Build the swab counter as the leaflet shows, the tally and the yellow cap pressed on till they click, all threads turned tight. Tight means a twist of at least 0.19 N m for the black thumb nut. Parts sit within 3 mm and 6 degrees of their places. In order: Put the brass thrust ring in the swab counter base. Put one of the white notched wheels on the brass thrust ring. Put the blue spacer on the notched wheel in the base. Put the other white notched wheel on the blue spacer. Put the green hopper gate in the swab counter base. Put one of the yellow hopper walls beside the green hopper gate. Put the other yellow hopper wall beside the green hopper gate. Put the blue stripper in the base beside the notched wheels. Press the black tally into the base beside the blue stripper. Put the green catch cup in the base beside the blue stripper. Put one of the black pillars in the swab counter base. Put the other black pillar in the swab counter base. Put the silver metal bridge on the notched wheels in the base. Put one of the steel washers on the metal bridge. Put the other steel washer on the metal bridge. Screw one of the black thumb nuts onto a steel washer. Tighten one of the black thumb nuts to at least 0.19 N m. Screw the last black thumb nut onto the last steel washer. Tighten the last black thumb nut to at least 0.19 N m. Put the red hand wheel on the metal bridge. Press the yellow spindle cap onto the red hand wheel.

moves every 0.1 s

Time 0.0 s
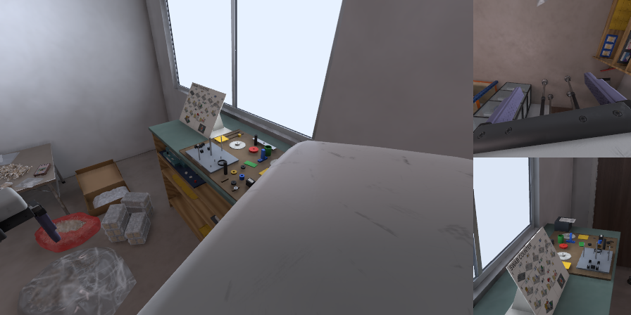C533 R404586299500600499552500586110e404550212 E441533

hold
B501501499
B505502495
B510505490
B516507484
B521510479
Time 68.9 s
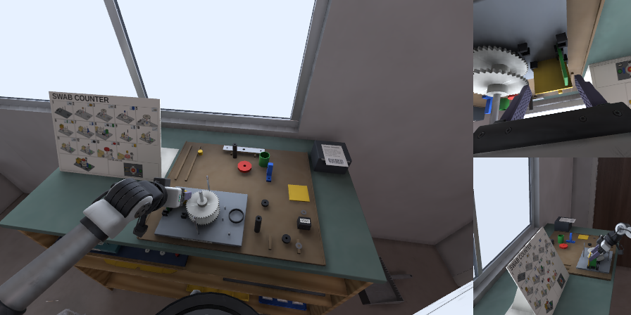C544 R455626345509577563401500514078e407583228 E480543

hold
hold
R500492500499501500500
R502483500498502500506
R507471500494507501500
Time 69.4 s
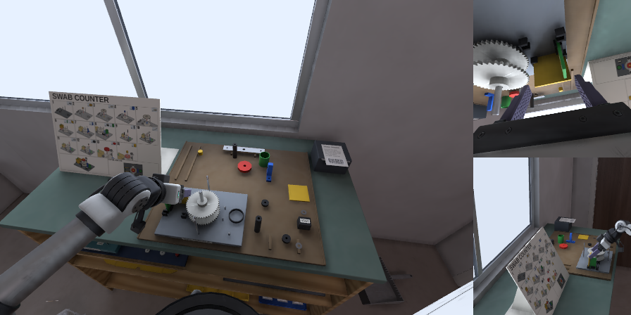C544 R455622345511579561401501516078e407580229 E480543

R514463499490512502500
R524461500487515503500
R532465501487515504500
R538471503487515505500
R541477503488515505500
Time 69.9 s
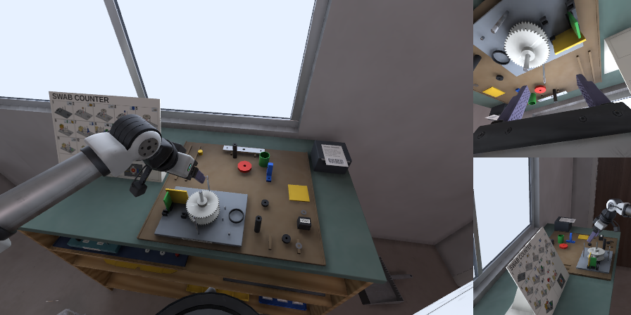C544 R470604345517591538409500541084e406560247 E480543

R544482503488515506500
R545486503488515507500
R546489504489515507500
R547492504490515507500
R547495504490515508500e530485559
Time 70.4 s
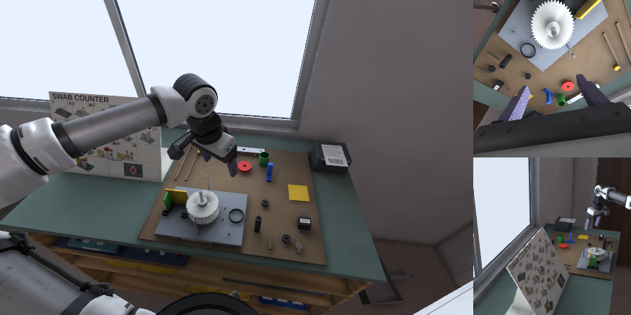C544 R493598347513598515423500564084e416546276 E480543

R546497504490515509500e532500563
R546500504490515509500e537502561
R546502505491515510500e542496555
R545503505492515511500
R545505505493515511500
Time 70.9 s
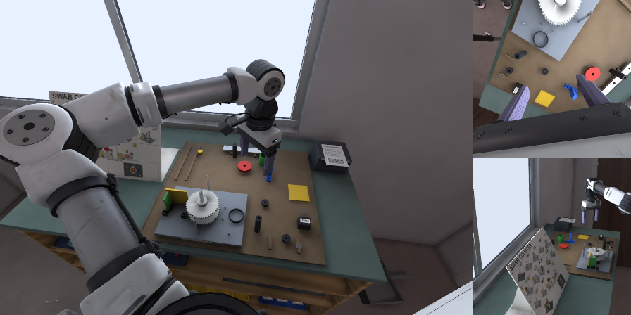C544 R516598349496600497443500582084e436543306 E480543

R545508506493515511500
R544510506494515511500
R544512506495515511500
R543514506495515512500
R542517506496515512500
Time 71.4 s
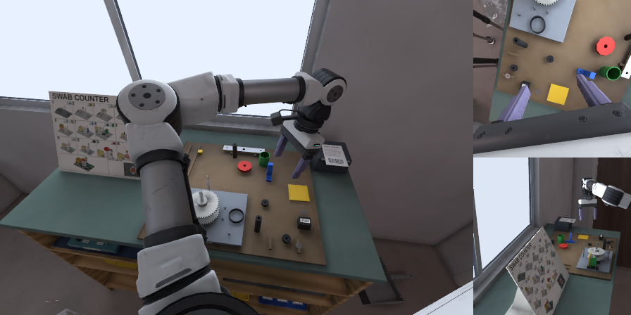C544 R538604353474596491466500594084e466543324 E480543

R540520507496515512500e563506519
R538523507497515513500e563508514
R535526507498515513500
R532532506499515513500
R527535506500515513500e553519504
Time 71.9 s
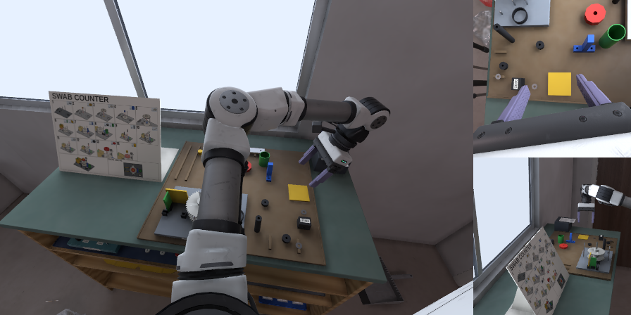C544 R556618356451587496492500600084e498549332 E480543

R519535505500514512500e544517501
R512533504500512510500e535511498
R506527503501509507500e526503496
R502519501501507505500e517501497
R500509500e507501499
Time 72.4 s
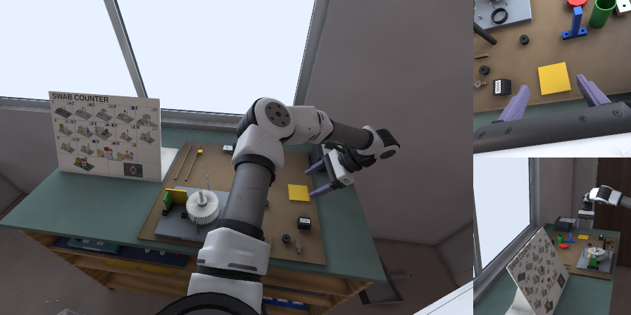C544 R561631358438578506510500599084e515554331 E480543

R500504500
hold
hold
R500507500
R500515501500501500500
